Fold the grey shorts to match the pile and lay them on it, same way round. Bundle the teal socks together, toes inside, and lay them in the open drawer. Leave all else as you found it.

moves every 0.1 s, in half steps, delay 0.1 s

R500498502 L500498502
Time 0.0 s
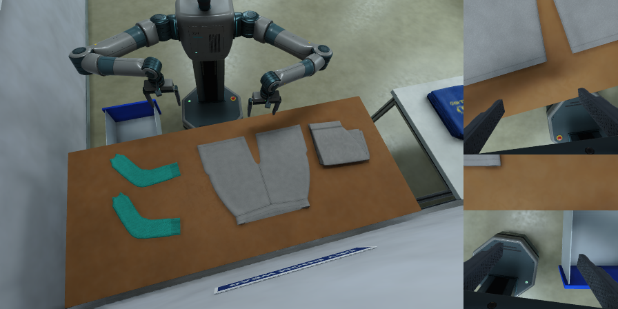C567 R420762426500600500401500490128e338707446 L548773422500600500401500490128e616716472

L511490502
L527476500
L541462499500498500500
L549454499
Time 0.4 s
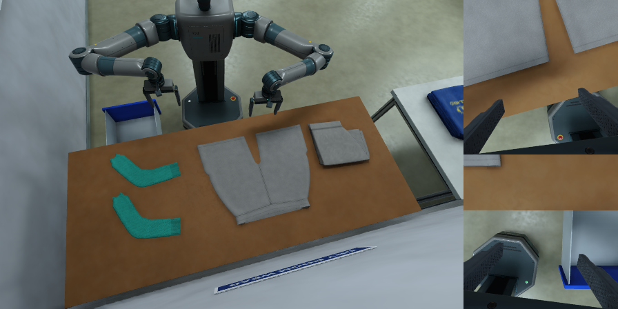C567 R420762426500600500401500490128e338707446 L552769422500600500401500489128e617715474

L555450498500496500500
L559448497
L563444498500496500500
L565440497
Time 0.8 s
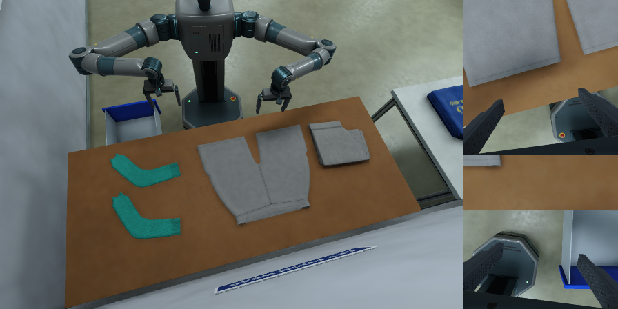C567 R420762426500600500401500490128e338707446 L561762421499600500401499488128e620713479

L571436498500496498500
L575432497e513470530
L579428496500496498500e512458532
L583424497500496500500e508444533
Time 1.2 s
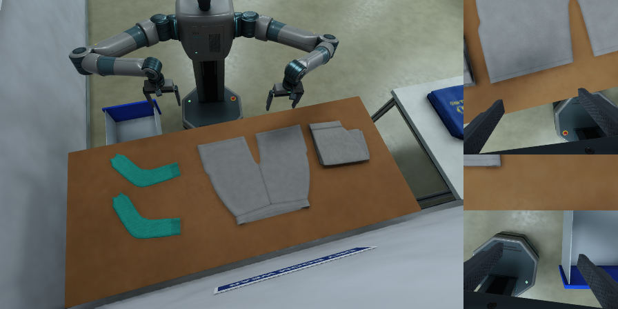C567 R420762426500600500401500490128e338707446 L574751420500600500401500486128e623708485

L585422497500496500500e506440536
L587420496500496500500e504442534
L591418495500496498500e498440529
L591418495500494498500e494434528
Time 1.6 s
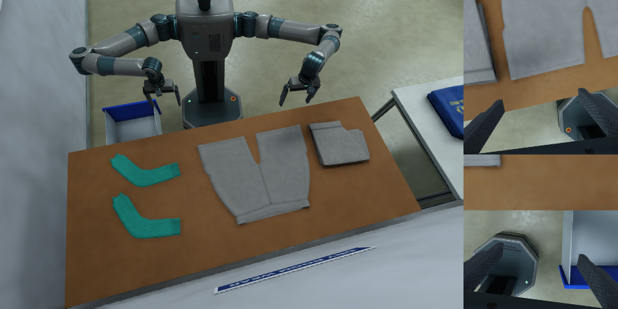C567 R420762426500600500401500490128e338707446 L590736419499600501401499483128e624698491

L591418495e491436523
L589420496500496498500e486434520
L585422497500496498500e481432517
L583424495e476432510
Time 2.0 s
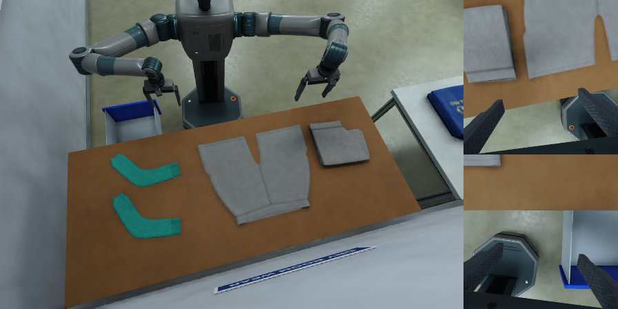C567 R420762426500600500401500490128e338707446 L604725418499600501402499481128e622687495

L579426496498496499500e475438506
L575430497498496499500
L569436496499496496500
L565440497499496496500
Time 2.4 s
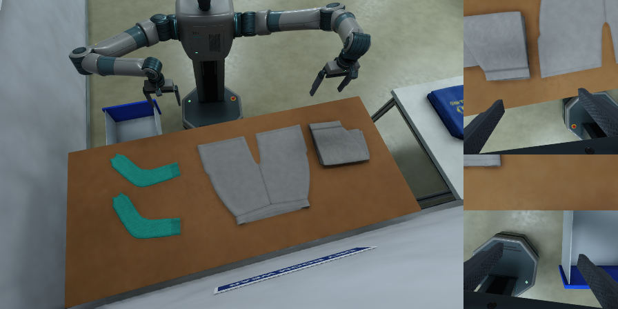C567 R420762426500600500401500490128e338707446 L618712417499600500402499479128e619679496

L561444496
L557448497500496498500
L552450496e466468467
L549454499e461462466
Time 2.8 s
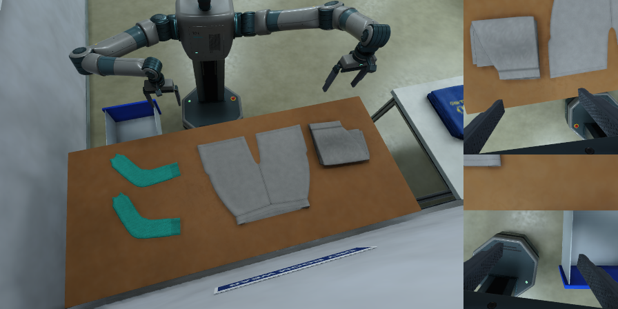C567 R420762426500600500401500490128e338707446 L628703416499600500403499477128e614674492

L539462499500498498500e463466472
L523476501e475480479
Le487492487
hold
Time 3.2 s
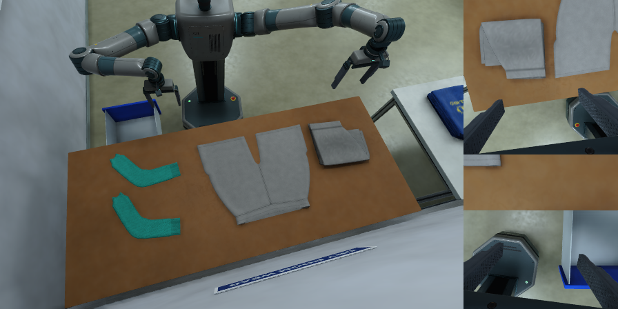C567 R420762426500600500401500490128e338707446 L632700416499600500403499476128e610670489

hold
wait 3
L495496503
L495496505
hold
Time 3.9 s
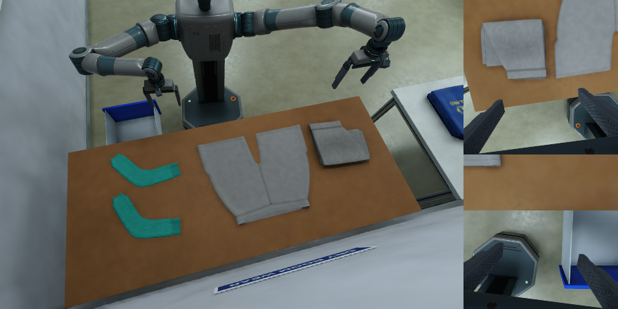C567 R420762426500600500401500490128e338707446 L632700416500600500403500476128e610670489

hold
hold
hold
R499496502 L497494503
R499484502e500486498 L497482503e496484493
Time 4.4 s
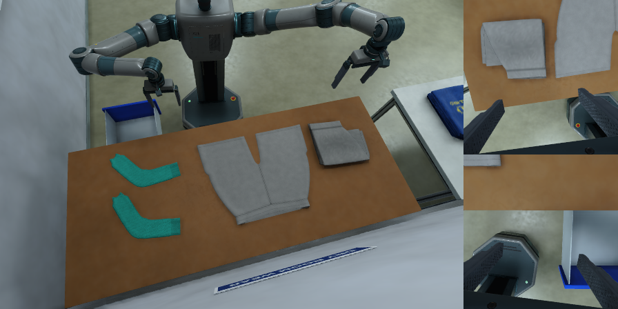C567 R420762426500600500401500490128e338707446 L632699416500600500403500476128e610670489

R499466502e500468498 L497464503e496466493
R499448502e501452498 L499446502e494450491
R499436502e502444500 L499434504e489442488
R499438502e501446498 L499436502e491444488
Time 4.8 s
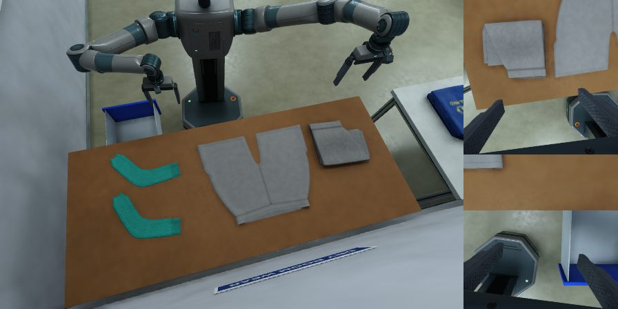C567 R420754426500600500401500490128e338700446 L632692416500600500403500476128e610663489

R499440502e501446498 L497440503e493446489
R499446502e501450498 L499446502e496448493
R499444502e501448498 L499444502e496448493
R499444502e501446498 L499442504e496446493
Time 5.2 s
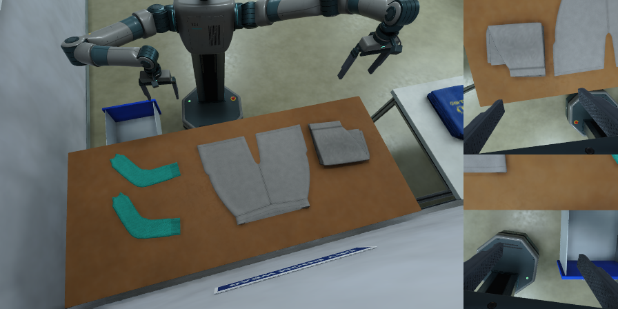C567 R420745426500600500401500490128e338691446 L632683416500600500403500476128e609654489

R499446502e501448498 L497444505e496448493
R499456502e501454498 L497456505e501454496
R499472502e500468498 L499472502e504466499
hold
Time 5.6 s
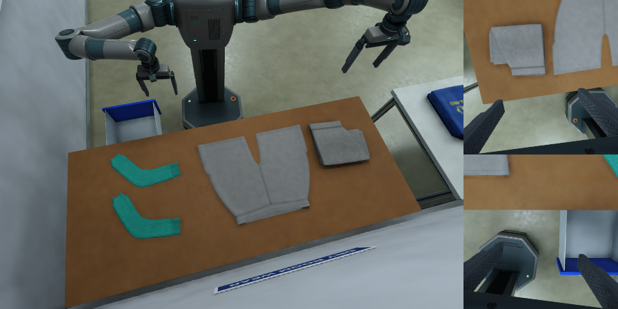C567 R420737426500600500401500490128e338682446 L632675416500600500403500476128e610646489

hold
hold
L497496503
hold
hold
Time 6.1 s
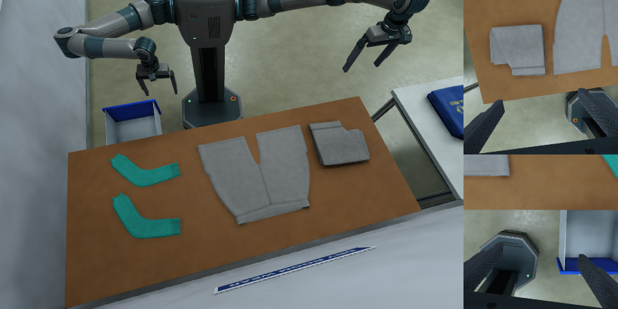C567 R420737426500600500401500490128e338682446 L632675416500600500403500476128e610645490

B501500501
B506499505
B514497512
B523495520
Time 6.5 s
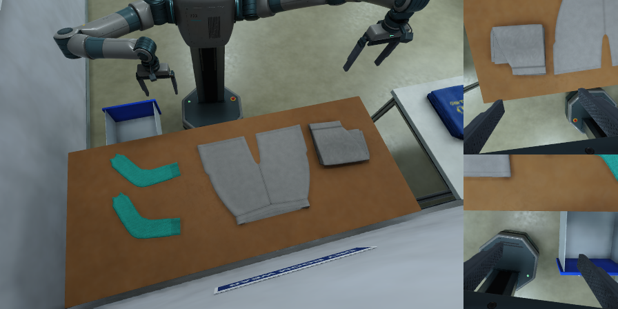C567 R422737422500600500401500487128e340682441 L635674417500600499404500474128e611645489

R499502494 B531494526
B538493532
B543492537
B547492541
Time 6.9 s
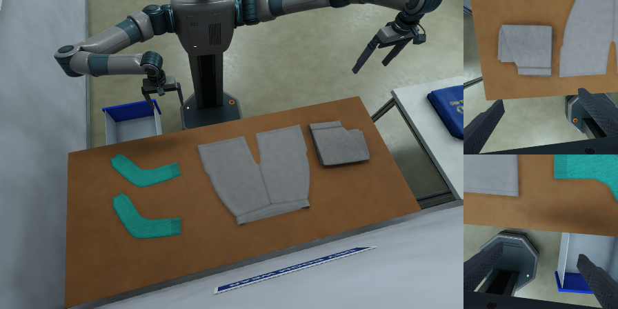C567 R432737402500600500402500479128e349682413 L645675416500600500406500465128e615645486

B551491543
B553491545
B554491546
B553491546
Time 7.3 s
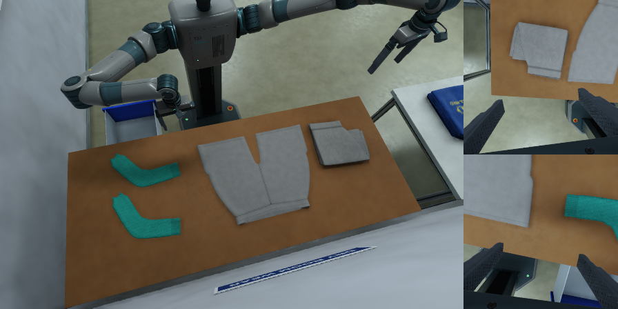C567 R452737375500600500406500465128e368682374 L660674418500600500412500453128e621645484

B550491544
B547492540
B542492536
B536493532
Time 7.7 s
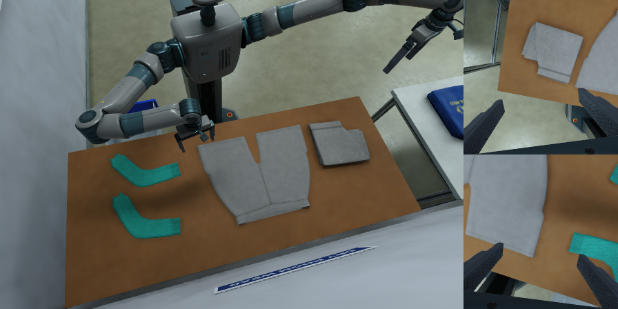C567 R475737351500600500412500453128e389682342 L675675422500600500419500441128e626645483

B529494526
B522496519
B514497511
B506499505
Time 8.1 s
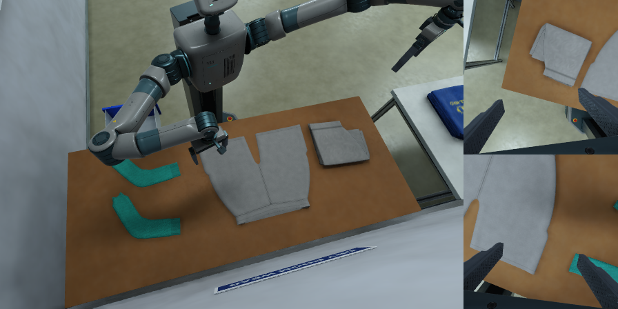C567 R484737343500600500414500449128e401681327 L681675424500600500422500437128e629645483

hold
hold
hold
hold
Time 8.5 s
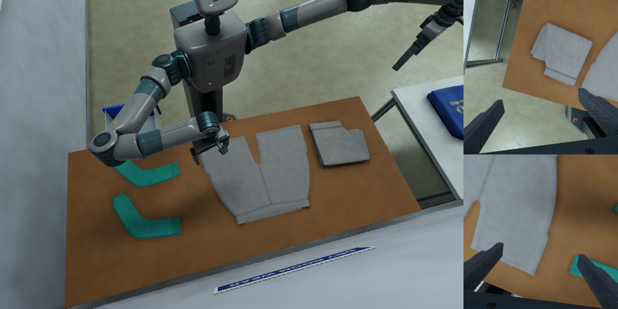C567 R484737344500600500414500448128e401682327 L680674426500600499422500437128e629645483

hold
hold
hold
hold
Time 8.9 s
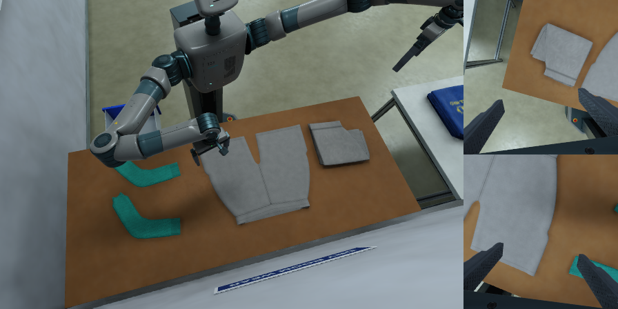C567 R484737343500600500414500448128e402682327 L681675425500600500422500437128e629645482

hold
hold
hold
R503506493500502500497 L460508489500502500500
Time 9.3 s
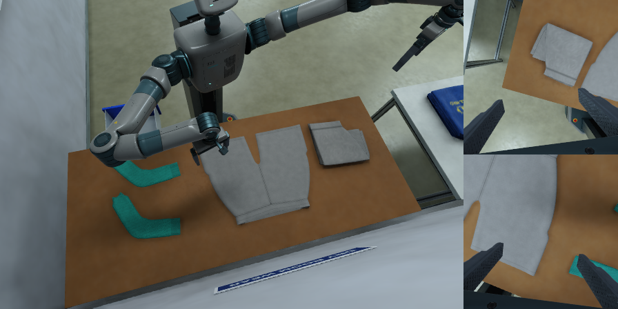C567 R484737343500600500414500448128e401682327 L680675425500600500422500437128e629645482

R509512484500502500494 L424518474500504500495
R511518477500504500500 L396524467500506500500
R513520475 L387528462500508500497e505508532
R515522474500504500500 L384528461500508500500e503504522
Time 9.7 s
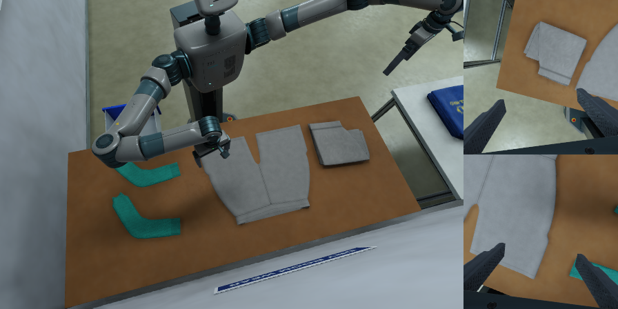C567 R486740339500600500413500450122e403683326 L665679419501600500420501440120e631646489

R516524472500504498494 L382530461499508502500e501502514
R516524470500504498500 L382528461499508502500e501500504
R518524469498504499497 L384530461499506502495e499498494
R519524467498504500500 L384528461500506502500e497496486
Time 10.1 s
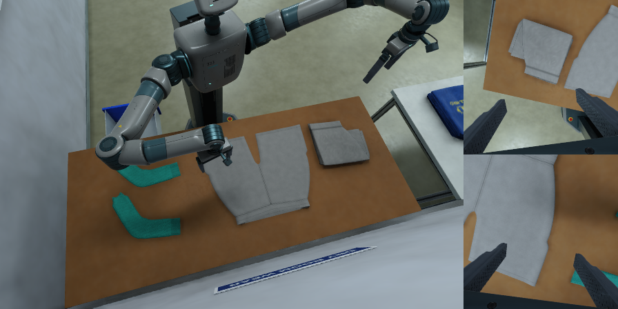C567 R490744334500600500412500452113e405686325 L646684412501600500418501443115e631646491

R519528467500506500495 L382530461500508502500e496494481
R521530464500506500500 L384530461500508502500e494490475
R522530462500506500496 L384530461499508502495e493488469
R522532460498506499500 L384530461499508502500e491486463
